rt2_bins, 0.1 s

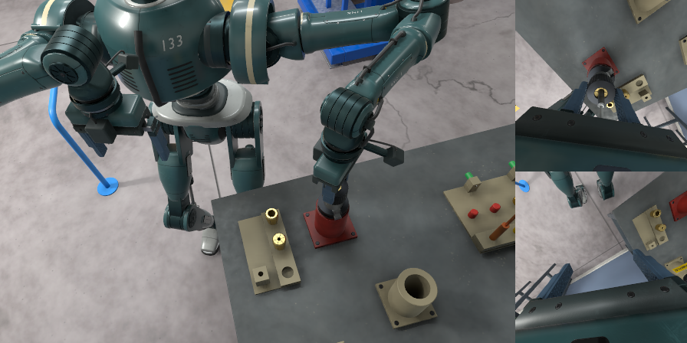R 350 33 300, 0 0 -100, 0 100 0, 110. L 321 398 180, 0 0 -100, 90 -44 0, 49. Base. Camera 709 359 810, -54 -16 -83, -14 99 -9

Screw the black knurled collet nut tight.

0 128 128 128 128 128 128 0 128 128 128 129 128 83 151 128 128 128
